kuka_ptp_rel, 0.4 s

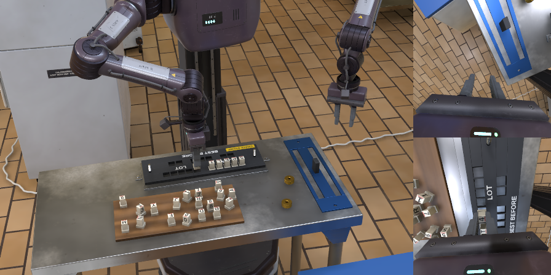R joints 76 49 -109 120 -68 -23 78, 328 -174 54, 0 0 -100, -98 17 0, 15. L joints 101 63 -123 113 -67 -4 -85, 405 295 120, 0 0 -100, -68 -73 0, 34. Torso joints 877. Base. Camera 1735 -615 1118, -79 27 -55, 35 94 -4

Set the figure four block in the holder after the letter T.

R: PTP_REL {A1 -0.31, A2 -0.13, A3 -0.10, A4 -0.43, A5 0.37, A6 -0.17, A7 -0.37}
R: GRIP(0.0)
